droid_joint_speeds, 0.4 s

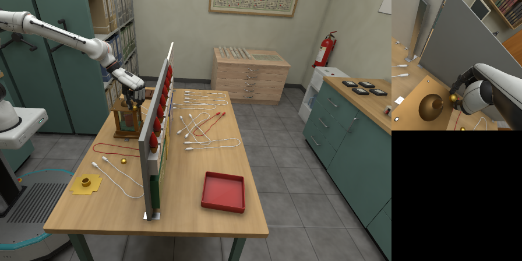R joints -2 20 90 -20 41 -4, 743 13 193, -3 -9 -100, 100 -1 -3, 0, tips 7 50 177, 36 80 178, 8 63 99, -14 58 88, -31 58 79. Torso joints 471. Base. Camera 993 -990 753, 5 82 -57, 100 -2 6

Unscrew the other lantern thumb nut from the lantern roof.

[0.00, 0.00, 0.00, 0.00, 0.00, 0.00, 1.00, -0.028, -0.042, 0.008, 0.022, 0.039, 0.014, 0.000, 0.000, 0.000, 0.000, 0.000, 0.000, 0.000, 0.000, 0.000, 0.000, 0.000, 0.000, 0.000]
